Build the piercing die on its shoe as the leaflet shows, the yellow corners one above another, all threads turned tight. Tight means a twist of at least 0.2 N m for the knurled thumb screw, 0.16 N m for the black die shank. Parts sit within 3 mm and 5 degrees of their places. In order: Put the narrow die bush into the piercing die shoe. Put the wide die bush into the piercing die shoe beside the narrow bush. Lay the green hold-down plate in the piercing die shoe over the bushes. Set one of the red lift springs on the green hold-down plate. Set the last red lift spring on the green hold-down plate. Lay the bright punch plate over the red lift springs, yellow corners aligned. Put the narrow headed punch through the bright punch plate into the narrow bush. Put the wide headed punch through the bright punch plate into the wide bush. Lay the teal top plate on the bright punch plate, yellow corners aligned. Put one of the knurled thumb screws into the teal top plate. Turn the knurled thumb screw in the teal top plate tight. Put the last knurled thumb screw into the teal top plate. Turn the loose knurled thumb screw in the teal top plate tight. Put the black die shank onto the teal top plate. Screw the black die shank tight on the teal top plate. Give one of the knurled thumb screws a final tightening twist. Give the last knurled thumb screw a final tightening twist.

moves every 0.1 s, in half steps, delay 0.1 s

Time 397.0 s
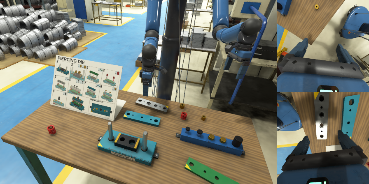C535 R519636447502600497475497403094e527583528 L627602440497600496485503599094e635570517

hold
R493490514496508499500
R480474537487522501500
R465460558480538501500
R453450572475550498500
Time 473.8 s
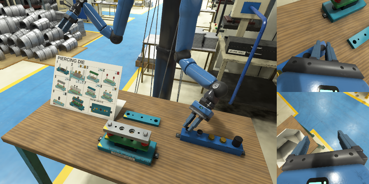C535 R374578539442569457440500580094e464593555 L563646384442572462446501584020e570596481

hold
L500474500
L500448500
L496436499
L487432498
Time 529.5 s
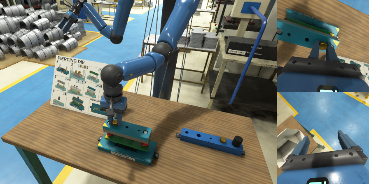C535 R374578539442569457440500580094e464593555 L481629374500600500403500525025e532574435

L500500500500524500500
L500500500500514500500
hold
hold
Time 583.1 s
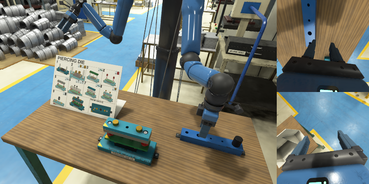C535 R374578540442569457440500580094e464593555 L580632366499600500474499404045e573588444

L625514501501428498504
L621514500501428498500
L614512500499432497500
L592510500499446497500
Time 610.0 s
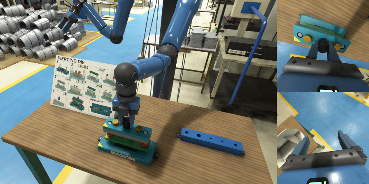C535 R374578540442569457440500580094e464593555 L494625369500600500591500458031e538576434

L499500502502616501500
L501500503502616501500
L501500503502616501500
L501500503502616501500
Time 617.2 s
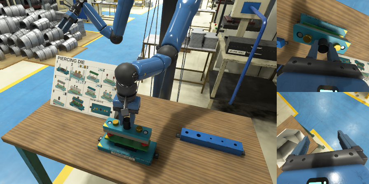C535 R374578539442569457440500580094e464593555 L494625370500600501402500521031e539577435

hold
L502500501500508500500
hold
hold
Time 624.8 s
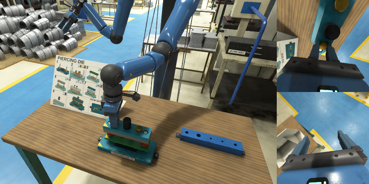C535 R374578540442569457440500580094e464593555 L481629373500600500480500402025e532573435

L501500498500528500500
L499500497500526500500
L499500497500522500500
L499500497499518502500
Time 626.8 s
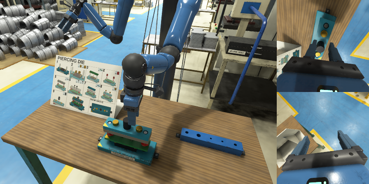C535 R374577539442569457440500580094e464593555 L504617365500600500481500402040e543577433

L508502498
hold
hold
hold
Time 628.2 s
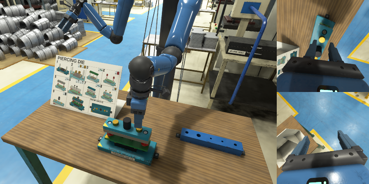C535 R374578539442569457440500580094e464593555 L506617364500600500484500401040e543577433

L499552504500498500497
L499556504
L499544502
L502524501
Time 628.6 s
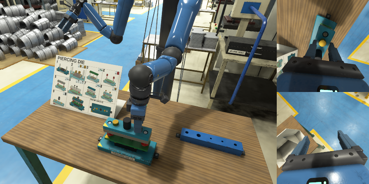C535 R374578539442569457440500580094e464593555 L506627365500600500485500401037e544578434

L502508501
L500500500
L499498502500500500462
hold
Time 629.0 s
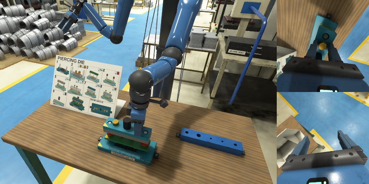C535 R374578539442569457440500580094e464593555 L506629365500600500485500401031e544578435

L499498497
hold
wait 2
L499498497500510500500
L499498497500522500500
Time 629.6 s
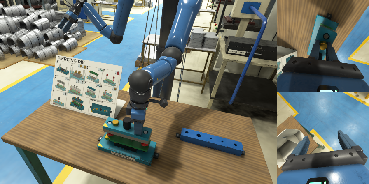C535 R374578540442569457440500580094e464593555 L506629365500600500484500401024e544578435

L499498497500528500500
L499498497500530500500
L502498497499528502500
L502498497499526502500
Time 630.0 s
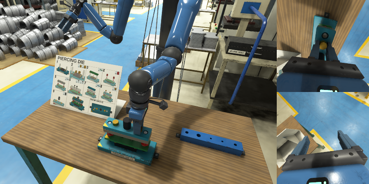C535 R374578540442569457440500580094e464593555 L506629365500600500465500406025e544578435

L501498496500522500500
L501498496500518500500
hold
hold
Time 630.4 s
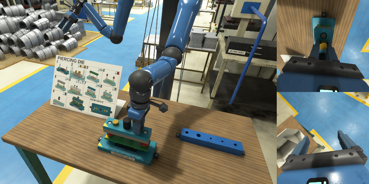C535 R374578540442569457440500580094e464593555 L506629365500600501454501411024e544578434

L500500500500500500500
hold
hold
hold
L501500498500500500512
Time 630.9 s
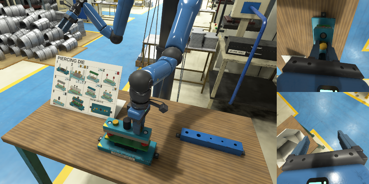C535 R374578539442569457440500580094e464593555 L506629365500600501454500411024e544578435

hold
hold
hold
L500498500
L500476500500504500500
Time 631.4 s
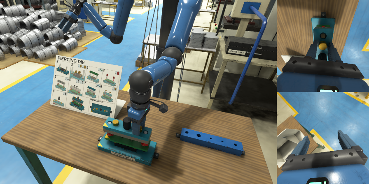C535 R374578539442569457440500580094e464593555 L506629365500600501454501411036e544578434

L498448499497504501500
L502424504489502505500
L507412512478500511500
L513422521464500521500
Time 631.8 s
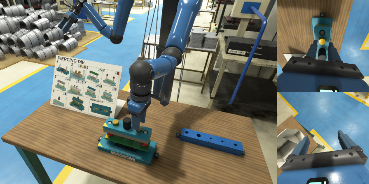C535 R374578539442569457440500580094e464593555 L506616365497600494452493413036e546581437

L515436527451500529500
L519442530446500533500
L519442532443500534500
L517448528448500530500
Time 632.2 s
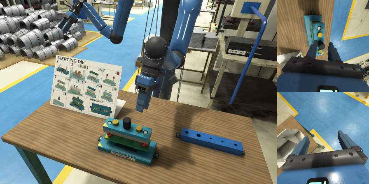C535 R374578539442569457440500580094e464593555 L509602371476588458458452423036e558592459

L513458521460500523500
L508474513474500514500
L504490505488500507500
hold
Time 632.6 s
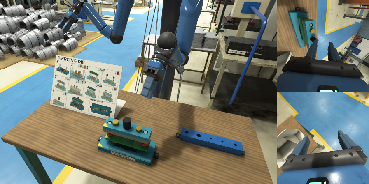C535 R374577540442569457440500580094e464593555 L512594376465570437467428439036e565595472

hold
hold
hold
hold
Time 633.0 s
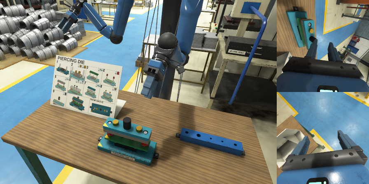C535 R374578539442569457440500580094e464593555 L512594375464569437467428439036e565595472

hold
hold
hold
hold
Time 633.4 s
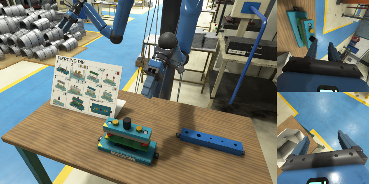C535 R374578539442569457440500580094e464593555 L512594375464569437467428439036e565595472

hold
hold
hold
hold
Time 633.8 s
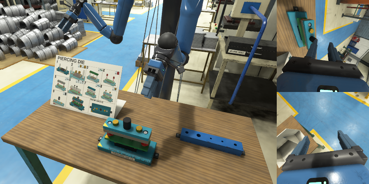C535 R374578539442569457440500580094e464593555 L512594375464569437467428439036e565595472

hold
hold
hold
hold
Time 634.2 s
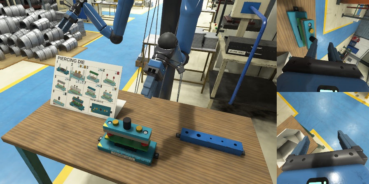C535 R374578539442569457440500580094e464593555 L512594375464569437467428439036e565595472

done
